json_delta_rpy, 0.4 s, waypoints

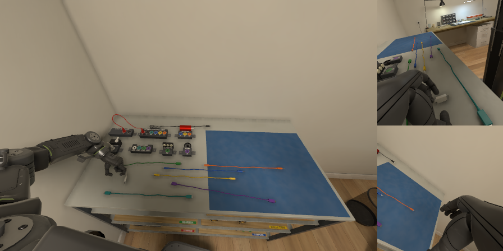R 344 -419 371, 0 0 -100, 100 1 0, 81, tips 13 -10 103, 18 89 104, 3 90 105, -11 90 102, -24 88 86. L 342 412 40, -48 -13 -87, -27 96 0, 20, tips 13 -17 90, 14 -62 92, 5 -37 62, -9 -34 55, -18 -33 50. Base. Head 13 46. Camera 131 18 683, 68 15 -72, 22 -98 0

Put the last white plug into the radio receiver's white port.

{"right": {"position": {"x": -0.1, "y": 0.0, "z": 0.0}, "thumb": {"thumb_x": 0.0, "thumb_y": 0.1, "thumb_z": 0.0}, "index": {"index_x": 0.0, "index_y": -0.1, "index_z": 0.0}, "ring": {"ring_x": 0.0, "ring_y": -0.1, "ring_z": 0.0}}, "left": {"position": {"x": 9.1, "y": -32.9, "z": -37.7}, "rotation": {"roll": -0.1, "pitch": 0.1, "yaw": -3.0}, "grip": 0.15, "thumb": {"thumb_x": 1.0, "thumb_y": -5.0, "thumb_z": 0.0}, "index": {"index_x": 1.1, "index_y": 6.0, "index_z": 0.0}, "middle": {"middle_x": 0.0, "middle_y": -0.1, "middle_z": 0.0}, "ring": {"ring_x": -0.1, "ring_y": 0.0, "ring_z": -0.1}, "little": {"little_x": 0.4, "little_y": 0.0, "little_z": 0.1}}, "base": {"forward": 0.1, "left": 0.0, "turn_left": 0.0}}
